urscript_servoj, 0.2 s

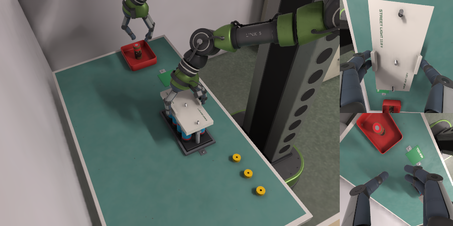R joints 7 -22 104 -22 -47 -145, 368 -287 900, 0 0 -100, -85 53 0, 34, tips 0 -26 145, 12 25 147, -12 25 147. L joints -44 -12 82 -38 -46 -115, 347 32 821, 0 0 -100, 100 0 0, 104, tips 0 61 145, 12 -60 147, -12 -60 147. Torso joints 829. Base. Camera 635 618 1557, -24 -60 -76, -90 43 -6
servoj([0.1213, -0.3822, 1.8140, -0.3863, -0.8203, -2.5262]) # right
rq_move(187) # right
set_thumb([0.000, -0.026, 0.145]) # right
set_index([0.012, 0.025, 0.147]) # right
set_middle([-0.012, 0.025, 0.147]) # right
servoj([-0.7669, -0.2010, 1.4247, -0.6708, -0.8007, -2.0013]) # left
rq_move(46) # left
set_thumb([0.000, 0.061, 0.145]) # left
set_index([0.012, -0.060, 0.147]) # left
set_middle([-0.012, -0.060, 0.147]) # left
set_torso([0.829])
set_base([0.000, 0.000, 0.0000])

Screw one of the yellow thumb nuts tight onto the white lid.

set_thumb([0.000, -0.026, 0.146]) # right
servoj([-0.7671, -0.2129, 1.4641, -0.6553, -0.8223, -2.0242]) # left
rq_move(43) # left
set_base([0.000, 0.000, -0.0004])
